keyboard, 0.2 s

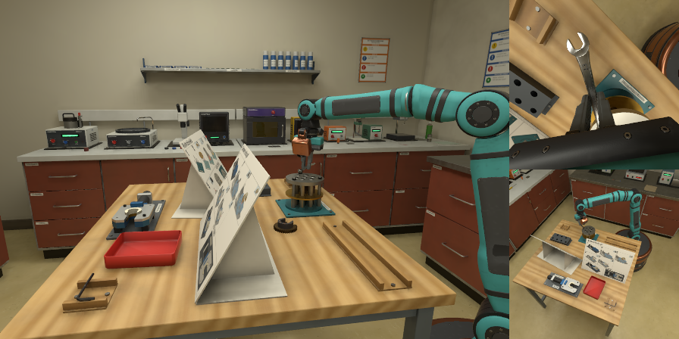R 209 273 1212, -4 100 4, 88 5 -47, 12. Base. Camera 1262, 0 23 97, 100 0 0

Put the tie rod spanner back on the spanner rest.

> a2 f1 w24 q4 x12
